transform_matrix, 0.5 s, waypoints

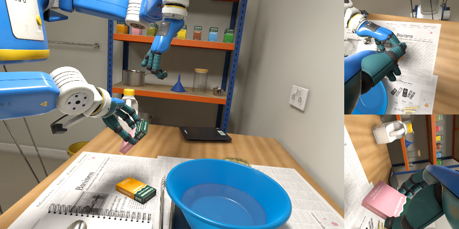R 444 -115 913, 61 20 -76, 1 96 26, 47, tips 15 16 124, 20 78 125, 4 79 125. L 535 -13 1084, 37 47 -80, 57 57 59, 0, tips 65 -96 79, 23 -81 105, 5 -84 111. Base. Camera 503 -711 1132, 6 96 -26, 100 -4 9
right matrix: -0.789 0.010 0.614 0.444 0.169 0.965 0.201 -0.115 -0.591 0.263 -0.763 0.913; gripper: 0.047; thumb: 0.015 0.016 0.124; index: 0.020 0.078 0.125; middle: 0.004 0.079 0.125
left matrix: -0.732 0.572 0.371 0.535 0.679 0.565 0.468 -0.013 0.057 0.595 -0.802 1.084; gripper: 0.000; thumb: 0.065 -0.096 0.079; index: 0.023 -0.081 0.105; middle: 0.005 -0.084 0.111
base: 0.000 0.000 0.000

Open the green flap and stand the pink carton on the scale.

right matrix: -0.580 -0.246 0.777 0.463 0.014 0.950 0.311 -0.084 -0.815 0.191 -0.548 0.935; gripper: 0.033; thumb: 0.017 0.047 0.116; index: 0.020 0.058 0.121; middle: 0.004 0.067 0.122
left matrix: -0.484 0.738 0.469 0.522 0.858 0.298 0.418 -0.031 0.169 0.605 -0.778 1.081
